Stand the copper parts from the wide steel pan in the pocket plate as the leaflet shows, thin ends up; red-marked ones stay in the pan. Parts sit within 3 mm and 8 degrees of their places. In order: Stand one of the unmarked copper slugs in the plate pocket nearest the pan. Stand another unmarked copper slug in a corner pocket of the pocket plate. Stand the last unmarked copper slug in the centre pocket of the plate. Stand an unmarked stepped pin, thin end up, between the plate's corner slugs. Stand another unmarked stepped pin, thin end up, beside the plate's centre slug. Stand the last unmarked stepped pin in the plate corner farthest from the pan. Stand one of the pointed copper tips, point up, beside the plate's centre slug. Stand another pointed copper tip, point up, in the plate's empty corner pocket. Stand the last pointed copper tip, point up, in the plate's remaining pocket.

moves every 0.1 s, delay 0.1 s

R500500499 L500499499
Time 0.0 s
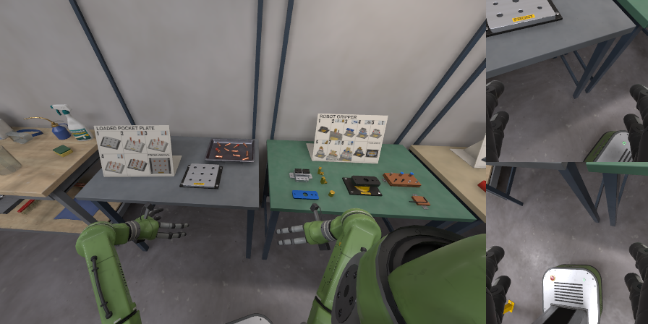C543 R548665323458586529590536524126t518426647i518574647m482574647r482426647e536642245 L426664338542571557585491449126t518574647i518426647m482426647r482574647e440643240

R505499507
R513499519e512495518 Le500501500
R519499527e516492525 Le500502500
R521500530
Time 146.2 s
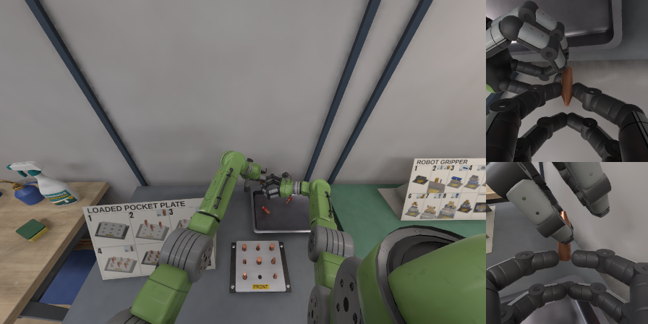C543 R522668385410529532534500594011t518485631i518513631m482508631r482492631e556623295 L519654389547577543413534535006t518511647i518488646m482495646r482506646e466610288

R519492492t500495500i500506500e507502497 L491498502e497496503
R530488488t500497500r500492500e511499496 L485498495
R533484487 L480499481
R529484487t500501500 L483502464501499502500
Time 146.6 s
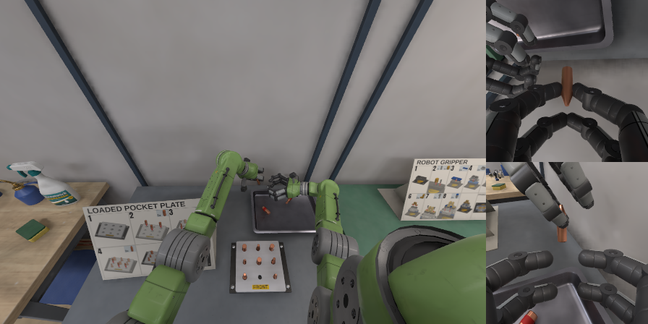C543 R531665382410529533534500594022t519480631i518519631m482518631r482482631e558624293 L515655388547577543413534535006t518511647i518488646m482495646r482506646e464610287

R523485489 L491503451501499504500
R515489492 L499504444502498505500
R507494496 L502505442502498506500
L503506443502498506500
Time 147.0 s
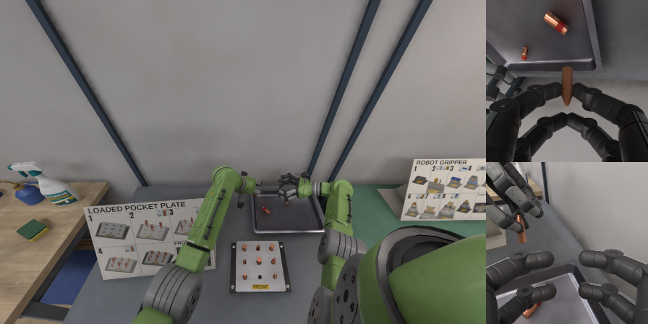C543 R540661379410529533534500594022t519481631i518519631m482519631r482481631e562622292 L511656369542578547410528534006t518511647i518488646m482495646r482506646e460620271

L504506444501498506500
L504506443501498507500e492513455
L503505442502497507500e490511456
L503506442502497507500e488509459
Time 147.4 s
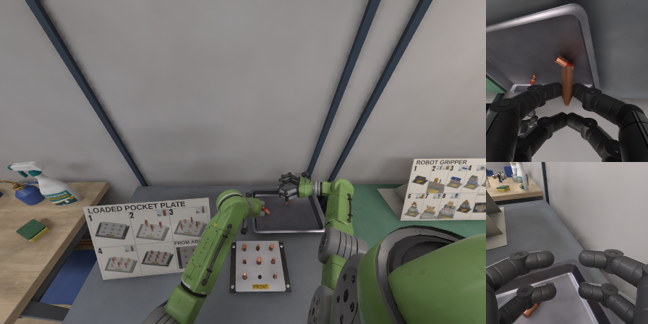C543 R540660379410529532534500594022t519481631i518519631m482519631r482481631e562621292 L513658346533580550407519531006t518511647i518488646m482495646r482506646e457626251

L503505442501498507500
L503506442501498507500
L503506443501498507500
L503508444501497506500
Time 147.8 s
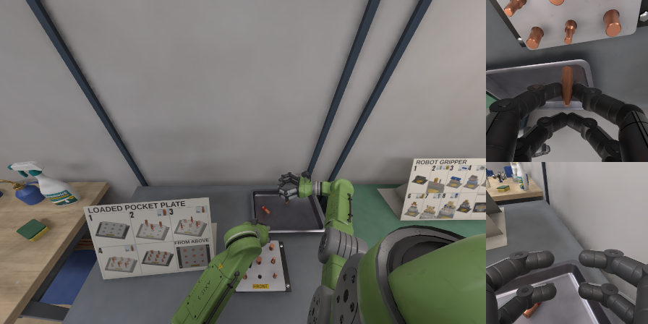C543 R540660379410529532534500594022t519481631i518519631m482519631r482481631e562621293 L513660324523581554404509528006t518511647i518488646m482495646r482506646e451628235

L504509444501498506500
L503516449501498505500
L501523460501499503500
L500528474500500502500
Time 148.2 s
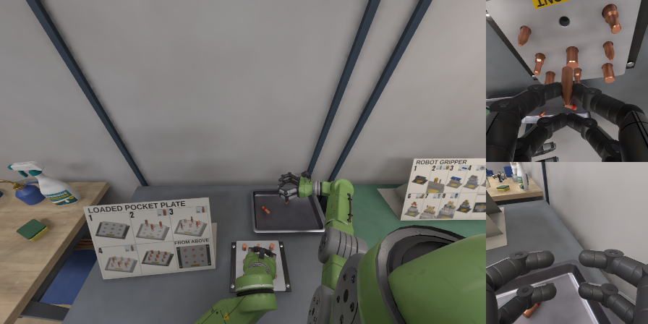C543 R540660379410529532534500594022t519481631i518519631m482519631r482481631e562621293 L514665303515581556403501525006t518511647i518488646m482495646r482506646e442628226

L500527487
L500522495
L500515498
L500508498
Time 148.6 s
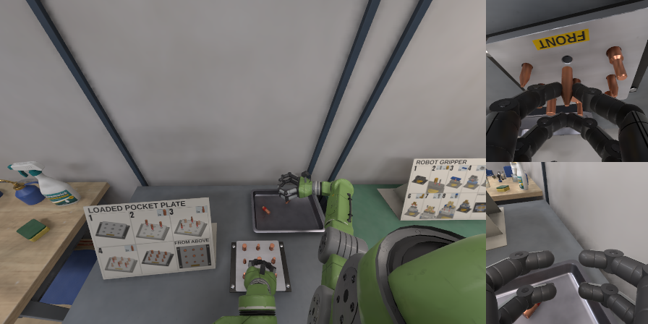C543 R540660379410529532534500594022t519481631i518519631m482519631r482481631e562621293 L515676298514582556403500525006t518511647i518488646m482495646r482506646e439630225

hold
hold
hold
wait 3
R499499498 L500500500
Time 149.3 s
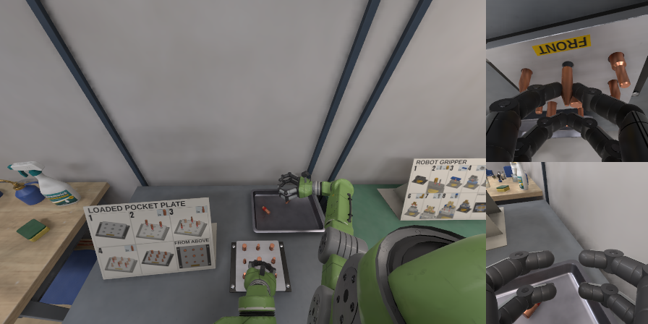C543 R540660379410529532534500594022t519481631i518519631m482519631r482481631e562621293 L515677298515582556403500526006t518511647i518488646m482495646r482506646e439631225

hold
hold
R499498499
hold
hold
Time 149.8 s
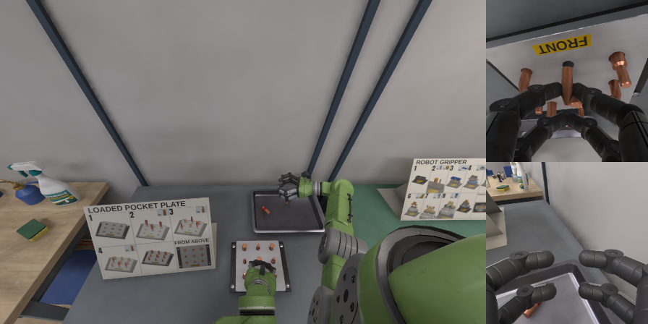C543 R540660379410529532534500594022t519481631i518519631m482519631r482481631e562621293 L515677298515582556403500525006t518511647i518488646m482495646r482506646e439631225

L499501499501500500500
L498502499502500500500
L498503498
L499503498
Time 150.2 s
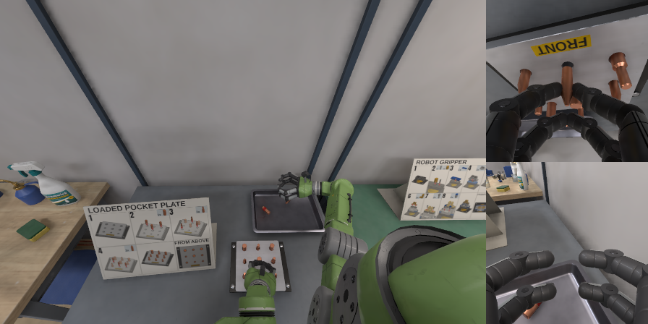C543 R540660379410529532534500594022t519481631i518519631m482519631r482481631e562621293 L515678298515581557403500526006t518511647i518488646m482495646r482506646e438631225

L499504499
L499504499
L499504499
L500504499
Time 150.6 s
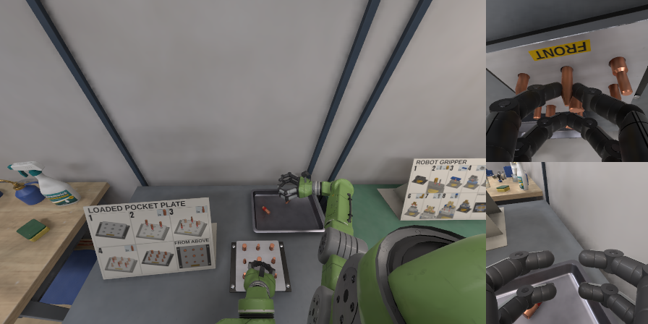C543 R540660379410529532534500594022t519481631i518519631m482519631r482481631e562621293 L514680298515581557403499525006t518511647i518488646m482495646r482506646e438631224

L500504499
L499504499
L499504499
L499503499
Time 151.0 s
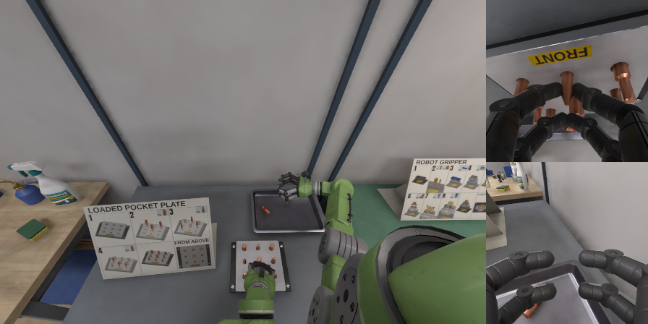C543 R540660379410529532534500594022t519481631i518519631m482519631r482481631e562621293 L514681298514581557403499525006t518511647i518488646m482495646r482506646e438632224

hold
L499500498
hold
hold
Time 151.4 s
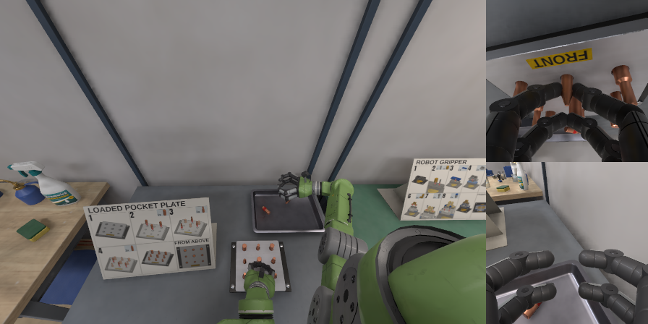C543 R540660379410529532534500594022t519481631i518519631m482519631r482481631e562621293 L514682298515581557403499525006t518511647i518488646m482495646r482506646e438632224

L499500499t500489495i500516493m500514493r500486493
L499501499t500496499i500506498m500505498r500495498
Lt500501500i500499500m500499500r500501500
Lt500501500i500499500m500499500r500501500
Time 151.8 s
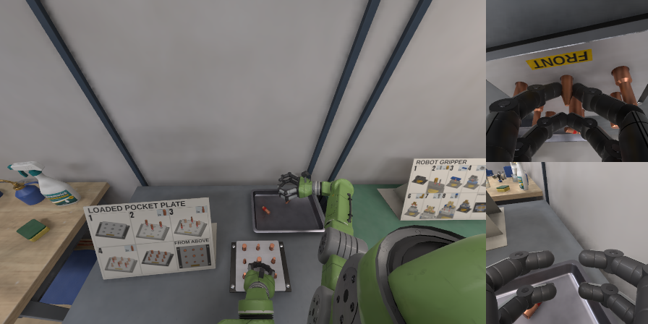C543 R540660379410529532534500594022t519481631i518519631m482519631r482481631e562621293 L514683298515581557403500525007t518511647i518488646m482495646r482506646e438632224

Lt500502500i500498500m500498500r500502500
Lt500502500i500498500m500498500r500502500
Lt500505500i500495500m500493500r500507500
L500498499t500505499i500494500m500490500r500509500
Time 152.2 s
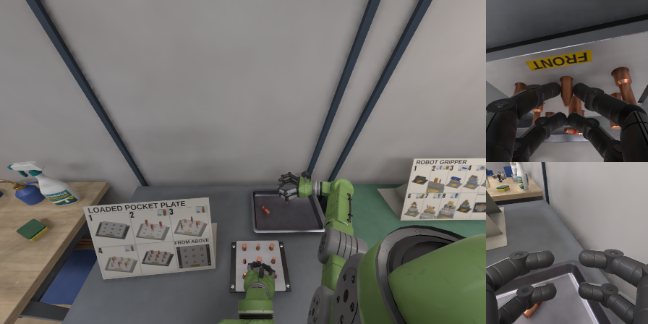C543 R540660379410529532534500594022t519481631i518519631m482519631r482481631e562621293 L514683298515581557403499525012t518514647i518485647m482492646r482509646e438632224

L500494499m500491500r500508500
L500489499i500499500
L499481498m500497500
L497473497
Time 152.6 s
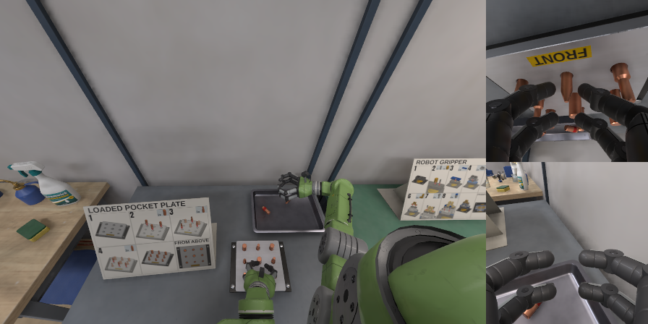C543 R540660379410529532534500594022t519481631i518519631m482519631r482481631e562621293 L514681298515581557403499526022t518519646i518480647m482483646r482517646e438632224

L492464493r500501501e494494497
Re500499500 L486460488e490500495
L481463484
L480470484500499500500
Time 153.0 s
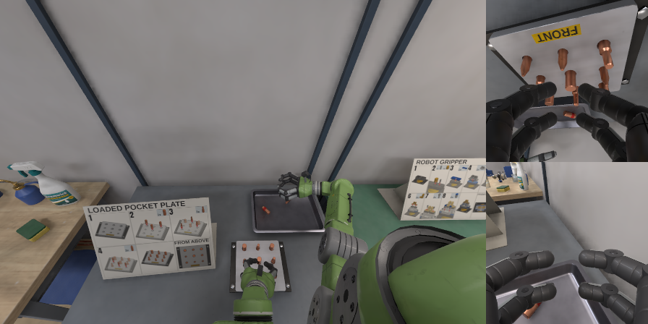C543 R540660379410529532534500594022t519481631i518519631m482519631r482481631e562621293 L511667296515581557403500526022t518519646i518481647m482482646r482519647e435629223

L484478487
L489487491
L495493495
hold
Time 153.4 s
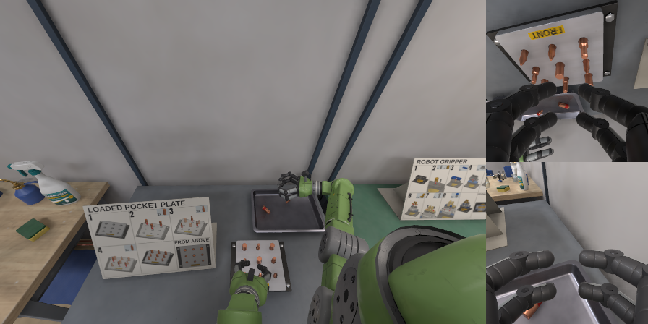C543 R540659379410529532534500594022t519481631i518519631m482519631r482481631e562620293 L505657291515581557403500525022t518519646i518481647m482482646r482519647e430626221

hold
hold
hold
hold
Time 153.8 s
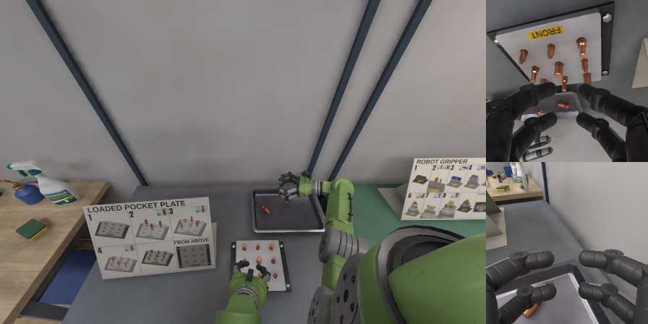C543 R540659379410529532534500594022t519481631i518519631m482519631r482481631e562620293 L505657291515581557403500525022t518519646i518481647m482482646r482519647e430626220

hold
L499500499
hold
hold
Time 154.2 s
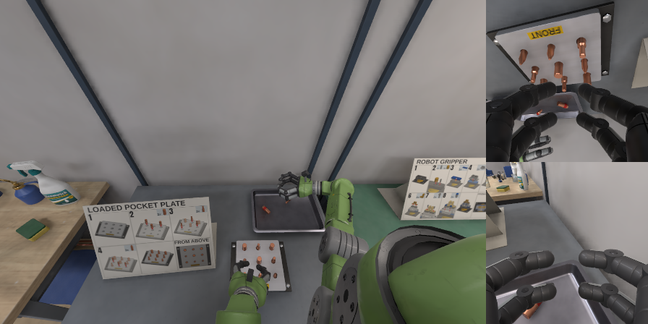C543 R540659379410529532534500594022t519481631i518519631m482519631r482481631e562620293 L505657291515581557403500525022t518519646i518481647m482482646r482519647e430626220

hold
hold
hold
hold
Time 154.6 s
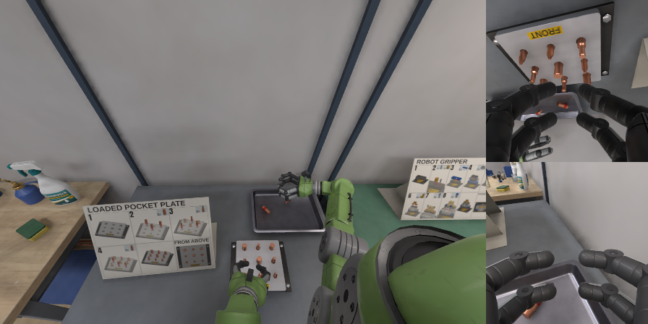C543 R540659379410529532534500594022t519481631i518519631m482519631r482481631e562620293 L505657291514581557403500525022t518519646i518481647m482482646r482519647e430626220

done
